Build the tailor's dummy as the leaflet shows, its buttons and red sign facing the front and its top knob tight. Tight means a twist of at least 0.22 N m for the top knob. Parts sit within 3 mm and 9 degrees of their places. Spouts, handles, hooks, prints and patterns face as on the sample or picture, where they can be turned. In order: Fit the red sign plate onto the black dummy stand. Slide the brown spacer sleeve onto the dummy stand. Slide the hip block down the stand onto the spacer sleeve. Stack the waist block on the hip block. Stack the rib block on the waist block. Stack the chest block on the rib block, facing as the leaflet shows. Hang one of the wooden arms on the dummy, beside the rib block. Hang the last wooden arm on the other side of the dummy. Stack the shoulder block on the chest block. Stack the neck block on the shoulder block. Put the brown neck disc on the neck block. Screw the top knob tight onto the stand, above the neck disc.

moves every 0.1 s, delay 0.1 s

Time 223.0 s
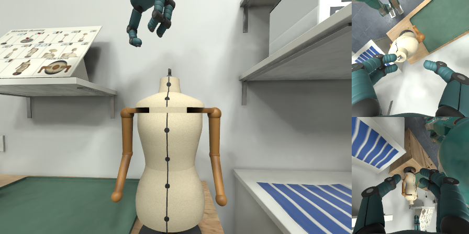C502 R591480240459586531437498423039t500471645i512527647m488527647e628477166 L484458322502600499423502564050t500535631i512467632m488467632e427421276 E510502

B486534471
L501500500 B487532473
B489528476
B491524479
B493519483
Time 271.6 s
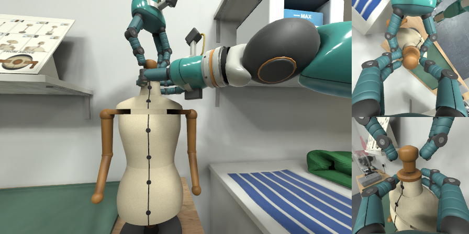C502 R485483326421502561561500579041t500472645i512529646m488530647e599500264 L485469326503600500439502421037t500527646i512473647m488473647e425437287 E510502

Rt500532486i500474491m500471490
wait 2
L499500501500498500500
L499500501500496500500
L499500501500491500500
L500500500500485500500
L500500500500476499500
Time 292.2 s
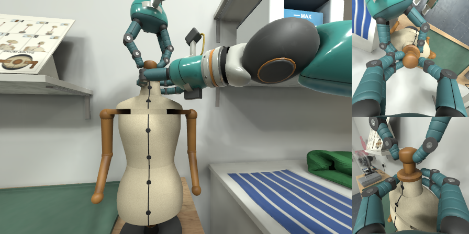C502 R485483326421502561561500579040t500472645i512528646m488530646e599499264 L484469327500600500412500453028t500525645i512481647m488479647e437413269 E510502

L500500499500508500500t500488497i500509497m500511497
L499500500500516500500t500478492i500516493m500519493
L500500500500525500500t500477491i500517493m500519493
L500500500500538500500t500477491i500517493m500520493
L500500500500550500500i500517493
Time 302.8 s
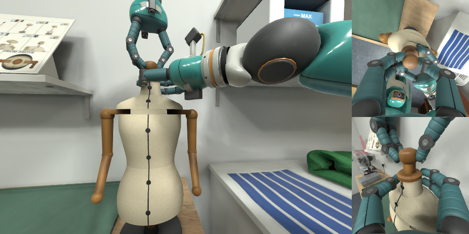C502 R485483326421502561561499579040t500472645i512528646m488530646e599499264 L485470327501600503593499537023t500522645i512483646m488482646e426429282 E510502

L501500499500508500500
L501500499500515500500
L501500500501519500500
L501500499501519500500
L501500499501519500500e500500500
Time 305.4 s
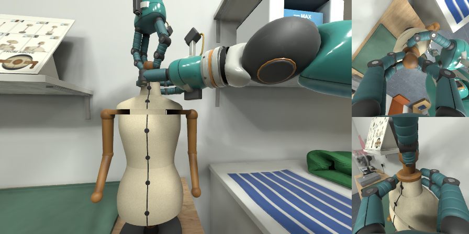C502 R485483326421502562562499579040t500471645i512527646m488529646e599499264 L485470327500600503579502439022t500522645i512483646m488481647e425433285 E510502

L499492497501493499500t500498500i500501500m500502500
L500492497501495499500t500501500i500499500m500499500
L500494497t500503500i500498500m500498500
Lt500504499i500498499m500496499
Lt500507500i500493499m500491499
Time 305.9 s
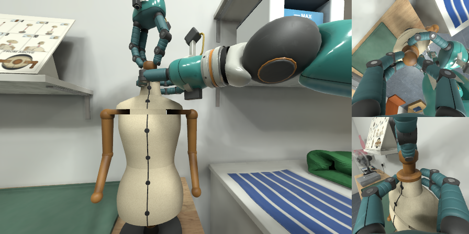C502 R485483326421502562562499579040t500471645i512527646m488529646e599499264 L485468326500600505583502444026t500523645i512479647m488480647e425432284 E510502

Lt500507500i500489499m500490499
Li500489500m500492500
Li500495500
Rt500518494i500486496m500484496
Rt500502500i500498500m500498500
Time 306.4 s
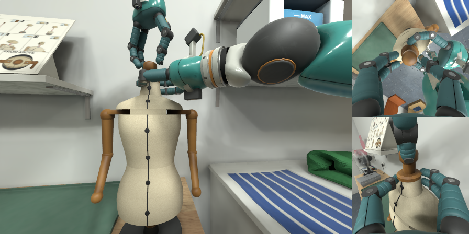C502 R485483326421502561561499579041t500470645i512528646m488530646e599499264 L485468326500600504583502444045t500531645i512468646m488469647e425432284 E510502

Rt500499500i500501500m500501500
Rt500498500i500503500m500503500
Rt500497500i500504500m500504500
Rt500493500i500507500m500507500
Rt500488500i500510500m500509500
Rt500491500m500507500
Rt500495500
Rt500499500i500503500
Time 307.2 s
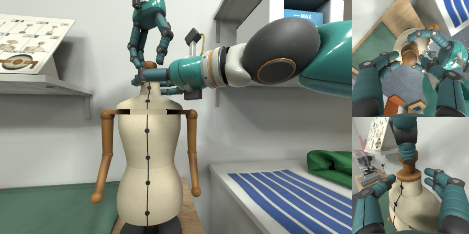C502 R485483326421502561561499579063t500459646i512538646m488539646e599499264 L485468326500600504583502444045t500531645i512468646m488469647e425432284 E510502

hold
hold
R503496496501500500500 L500497500
R506492492 L500492499
R512494488501500500500 L499486496
R518497485 L497482492
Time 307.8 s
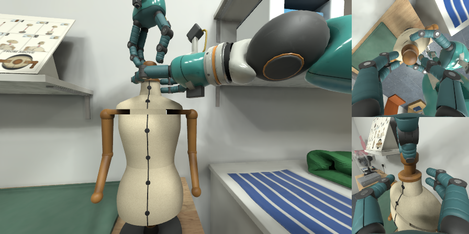C502 R486482325421501561561499579066t500458645i512541646m488541646e600499263 L485467326500600504583502444045t500531645i512468646m488469647e425432284 E510502

R524500482 L493480482e492487489
R526500480 L489481472e484482482
R524499480 L487486467e479484481
R520500483 L487491467
R514500489 L489495475
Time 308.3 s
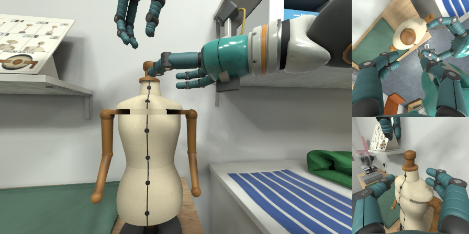C502 R498481315421501562561498579066t500458645i512541646m488541646e612498254 L480458315500600505583502444045t500531645i512468646m488469647e419425277 E510502

R509500494 L493497484
R504500497
L500499498
hold
L500500500
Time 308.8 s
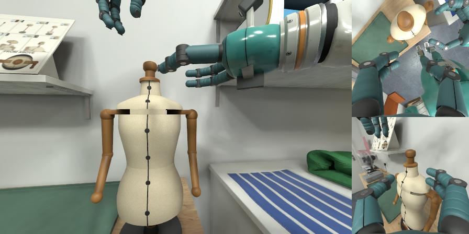C502 R503481312421501561561498579066t500458645i512541646m488541646e617497249 L477456307500600505583502444045t500531645i512468646m488469647e414424274 E510502

hold
hold
hold
hold
hold
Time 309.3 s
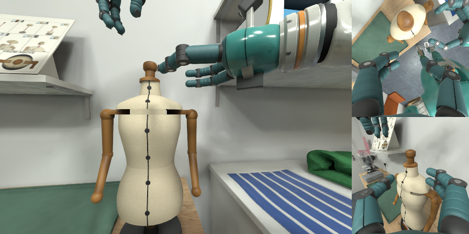C502 R502481312421501561561498579066t500458645i512541646m488541646e617497249 L477456307500600504583502444045t500531645i512468646m488469647e414424274 E510502

hold
hold
hold
hold
hold
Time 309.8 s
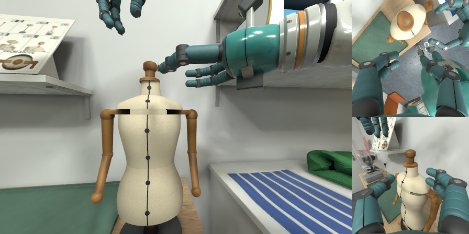C502 R502481312421501561561498579066t500458645i512541646m488541646e616497249 L477456307500600504583502444045t500531645i512468646m488469647e414424274 E510502

done
